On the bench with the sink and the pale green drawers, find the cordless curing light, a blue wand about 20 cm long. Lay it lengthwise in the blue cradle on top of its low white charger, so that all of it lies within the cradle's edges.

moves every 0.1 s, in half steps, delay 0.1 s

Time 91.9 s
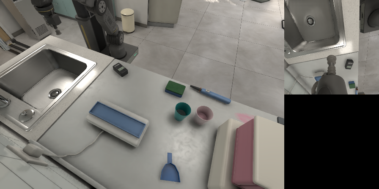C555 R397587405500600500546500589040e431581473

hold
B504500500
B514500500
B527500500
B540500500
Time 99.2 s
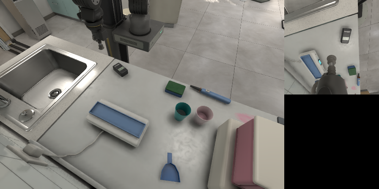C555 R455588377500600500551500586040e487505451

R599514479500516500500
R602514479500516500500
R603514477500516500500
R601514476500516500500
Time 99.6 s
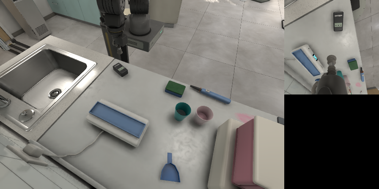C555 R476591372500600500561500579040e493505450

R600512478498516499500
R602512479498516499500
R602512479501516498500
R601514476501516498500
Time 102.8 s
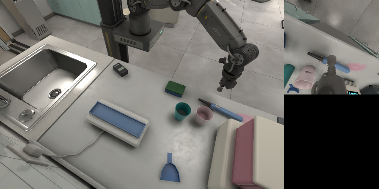C555 R592626346503600495598498522040e543554419

R501502447481500489500
R502504432476500486500
R503506421472500484500
R504512419470500483500
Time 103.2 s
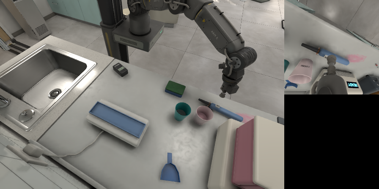C555 R592626336511598483597493523040e541557416

R504514428472500484500
R504514442478500487500
R503514462
R501514480495500497500
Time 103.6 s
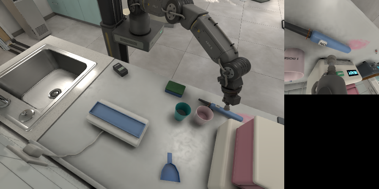C555 R593629320521591464596487525040e539566412

R500508491
hold
hold
hold
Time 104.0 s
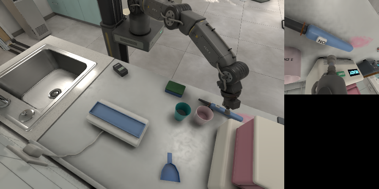C555 R593631317522590462596487525040e539571411

R503512495498500499500
R504524491495500496500
R504532493
R503532499498500499500
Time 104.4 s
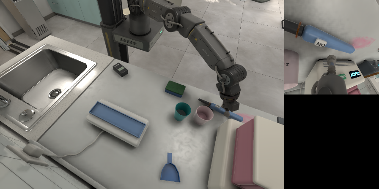C555 R593634316524589461596485525040e539573410

R502528501
R503522504
R504510511
R505504518
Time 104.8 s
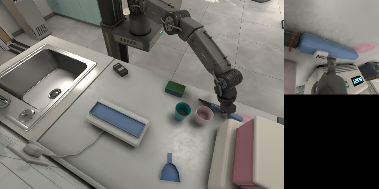C555 R594640317524589460596485525040e539577410

R503498526
R502500532
R502498537
R501500538
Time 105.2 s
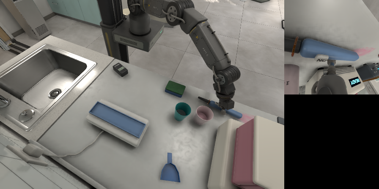C555 R594640323524588460596485525040e541567413

R501500538
R502500537
R501500530
R502500523
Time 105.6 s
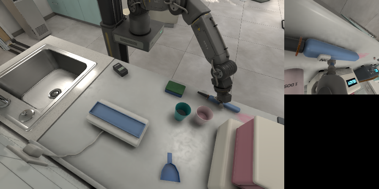C555 R595640331524588460596485525040e542557417

R502500514
R499498506
R496488498502500501500
R495476496505500503500
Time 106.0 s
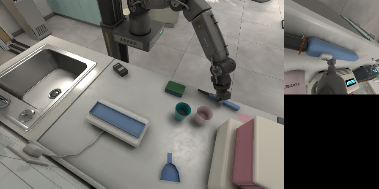C555 R595640334524589460596485525040e543554419

R499458497512500508500
R503446504519500511500
R507448517526500515500
R508458529531500518500
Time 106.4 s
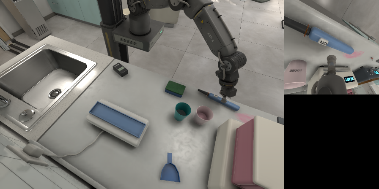C555 R595630334518594470596489524040e542554418

R511478532531500518500
R509494527530500517500
R504506515519500511500
R499510506
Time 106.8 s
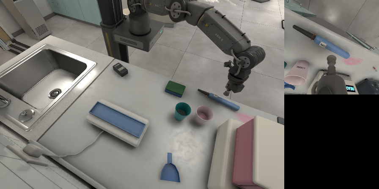C555 R597626340506599491597496522040e544565416

R499506502
hold
R500502500
hold
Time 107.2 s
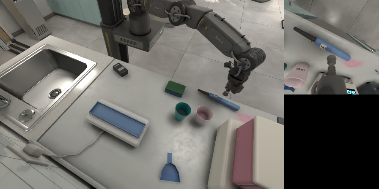C555 R597627340505600493597497522040e545568415

hold
R504510497
R504520495498500499460
R504532495497500496500
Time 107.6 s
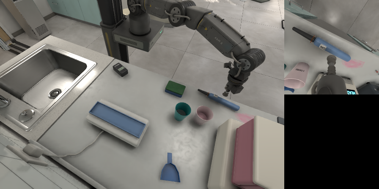C555 R597628340505600492597497522040e545569415

R504536495
R502532496498500499500
R501526498498500499500
R502518501
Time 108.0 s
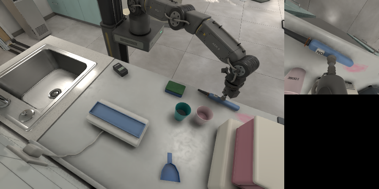C555 R598635339507599491597496522000e545573414

R500514500498500499500
R500510500
hold
hold
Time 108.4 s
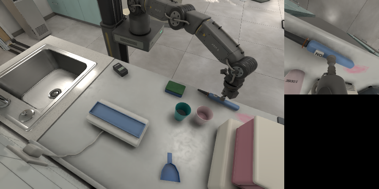C555 R598637339507599490597495522000e545573415

R500500500
R500488500502500501500
R500464500
R499442502
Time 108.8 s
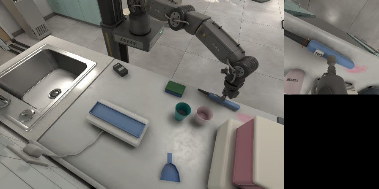C555 R598635339506599491597496522000e545574414

R496422507502500501500
R495414506
R495420506
R495432506
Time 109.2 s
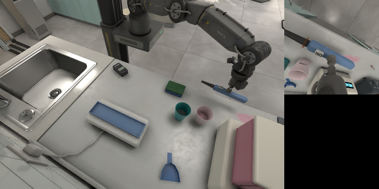C555 R597618340506599492597496522000e544565416

R496452505
R496472503
R499486502
hold
